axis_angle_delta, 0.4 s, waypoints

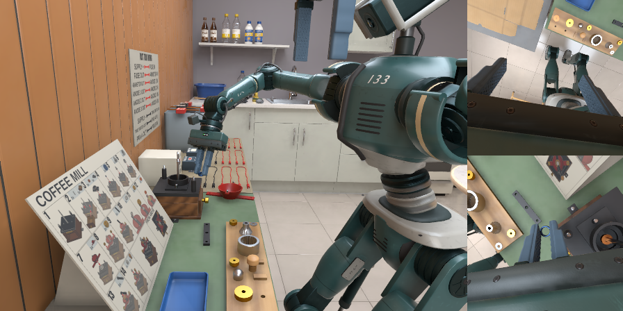R 474 -222 924, 24 39 -89, 84 -54 0, 15. L 350 261 1249, 0 0 -100, 0 -100 0, 110. Base. Camera 533 688 1224, -16 -95 -26, -99 16 3

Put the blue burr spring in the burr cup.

right position: 6.1 -10.4 6.8; rotation: -0.91 -0.40 0.05 0.2; gripper: 0.0
left position: 0.0 0.0 -0.1
